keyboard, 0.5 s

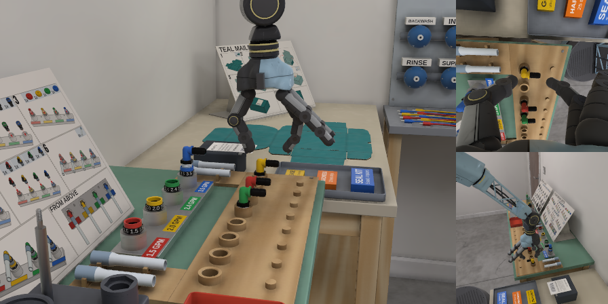R 83 286 1069, 7 100 -1, 97 -7 -22, 57, tips 0 -41 176, 30 123 159, 0 39 178, -30 125 157. Camera 375, 0 28 96, 100 0 0

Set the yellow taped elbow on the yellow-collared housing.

> a1 f27 s1 e3
